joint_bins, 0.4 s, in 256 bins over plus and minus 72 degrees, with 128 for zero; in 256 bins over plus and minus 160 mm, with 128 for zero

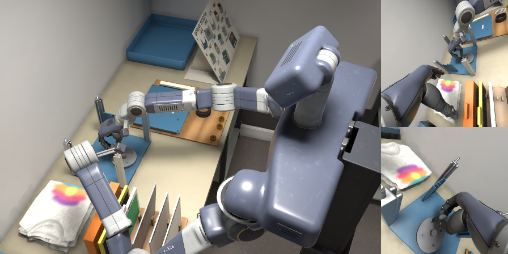R joints 7 65 -66 41 53 -49 7, 696 -36 911, -1 1 -100, 91 42 -1, 10, tips 15 31 124, 24 56 125, 6 57 125, -10 43 56, -22 41 51. L joints 41 65 -53 85 65 -84 -11, 571 189 1082, 0 0 -100, -77 63 0, 96, tips 15 12 123, 21 -106 124, 4 -106 125, -13 -107 122, -28 -104 102. Torso joints 646. Base. Camera -48 700 2055, 34 -61 -72, -88 -48 0

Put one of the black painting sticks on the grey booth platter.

127 127 128 125 128 131 126 0 128 126 128 128 129 128 128 129 129 128 128 128 128 128 128 128 128 128 128 128 128 128 255 128 128 128 128 128 128 128 128 128 128 128 128 128 128 128 128 128 128 128
